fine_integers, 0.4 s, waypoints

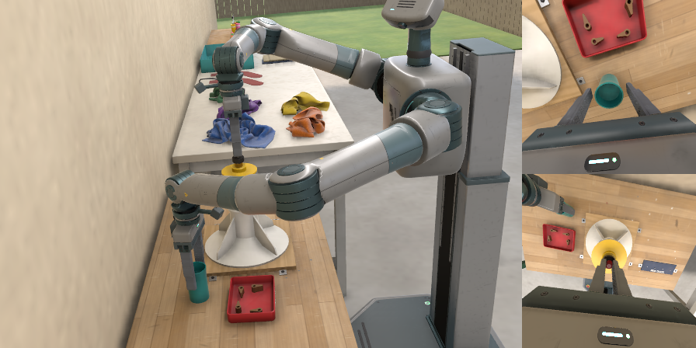R 574 34 326, 0 0 -100, 3 -100 0, 15. L 704 265 73, 0 0 -100, 17 99 0, 82. Base. Camera 496 1434 869, 1 -91 -41, -100 2 -8
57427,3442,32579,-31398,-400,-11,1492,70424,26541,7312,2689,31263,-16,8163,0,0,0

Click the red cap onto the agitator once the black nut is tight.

57422,3459,31025,-31423,-405,32,0,70404,26518,7340,2690,31265,-8,8163,2,-7,-3
